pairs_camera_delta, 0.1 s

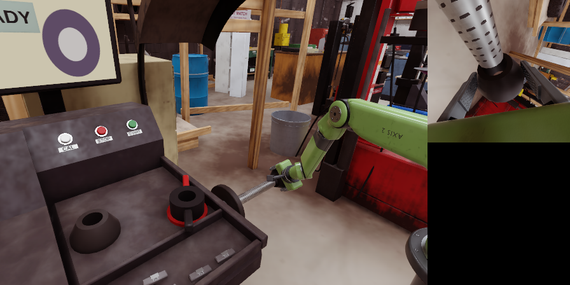R 276 157 1022, -11 27 96, -43 -88 20, 86. Camera 1243, 2 -91 -42

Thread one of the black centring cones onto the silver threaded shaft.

position x=-2 y=+0 z=-2 rotation rx=+0.1 ry=-0.2 rz=-0.1 grip=-20
